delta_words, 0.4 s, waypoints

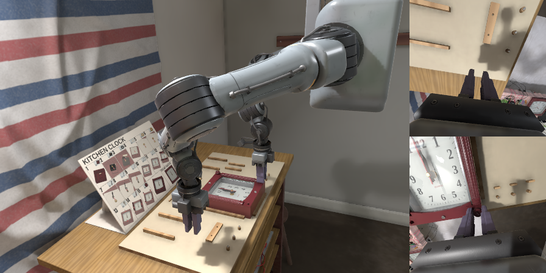R 186 614 1060, 0 100 0, 44 0 90, 19. L -70 582 739, 0 100 0, 90 0 -43, 18. Base. Camera 697, -2 37 93, 100 6 0

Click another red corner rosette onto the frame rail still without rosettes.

R down 6 tipaway 0 close 19 B500500500
